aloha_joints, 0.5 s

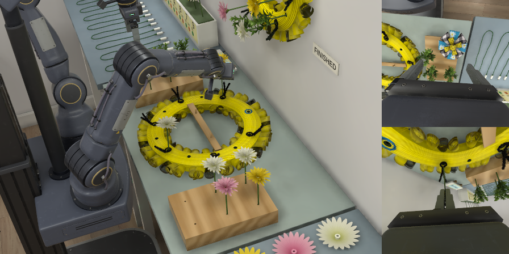R joints -22 34 -1 92 28 28 -63, 556 57 138, 37 63 -68, -85 52 3, 2. L joints 2 -8 5 99 -19 90 2, 325 302 235, 0 0 -100, 0 100 0, 110. Torso joints 455. Base. Camera 59 -1426 1136, 19 77 -61, 94 -31 -10
[0.041, -0.142, 0.079, 1.734, -0.339, 1.564, 0.042, 1.00, -0.384, 0.595, -0.023, 1.603, 0.484, 0.488, -1.095, 0.02, 0.455, 0.000, 0.000, 0.000]

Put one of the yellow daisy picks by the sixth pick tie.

[0.041, -0.142, 0.080, 1.734, -0.339, 1.564, 0.042, 1.00, -0.311, 0.644, 0.043, 1.647, 0.519, 0.403, -1.180, 0.00, 0.455, 0.000, 0.000, 0.000]
